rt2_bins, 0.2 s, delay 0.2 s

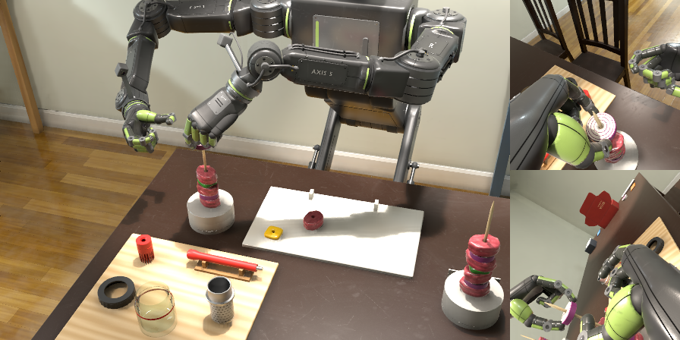R 511 -285 212, 18 98 13, 98 -17 -6, 34, tips 16 13 109, 15 81 110, 7 43 74, -10 40 66, -21 39 60. L 527 -181 219, -19 -32 -93, -86 51 0, 21, tips 15 -22 124, 15 -71 125, 7 -44 65, -10 -43 57, -22 -41 52. Base. Camera 1466 360 917, -74 -34 -59, -38 92 -5

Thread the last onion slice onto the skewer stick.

0 128 128 128 128 128 128 166 128 128 128 128 128 128 128 128 128 128 128 128 128 128 128 128 128 111 128 128 128 240 128 128 128 128 128 128 128 128 128 128 128 128 128 128 128 128 128 128
